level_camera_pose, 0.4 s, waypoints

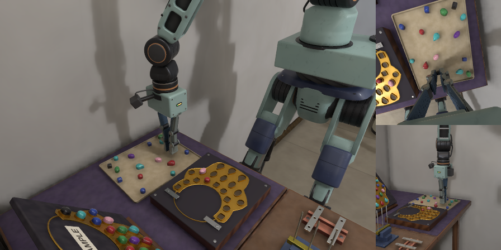R -63 455 602, 0 100 0, -70 0 72, 11. Base. Camera 494, -2 54 84, 100 3 0
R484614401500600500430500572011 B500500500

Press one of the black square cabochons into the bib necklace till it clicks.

R498604373500600500429500570007
